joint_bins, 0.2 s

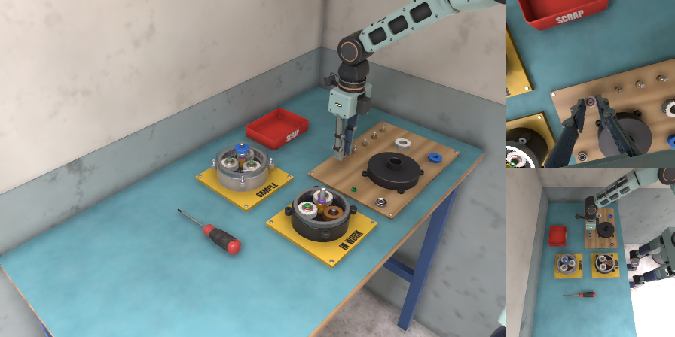R joints 29 51 24 83 -24 51 2, 591 -134 915, 0 0 -100, 0 -100 0, 25. Torso joints 417. Base. Camera 83 720 1583, 56 -57 -60, -72 -70 -1

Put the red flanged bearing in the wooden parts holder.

127 133 126 127 127 124 128 1 128 128 128 128
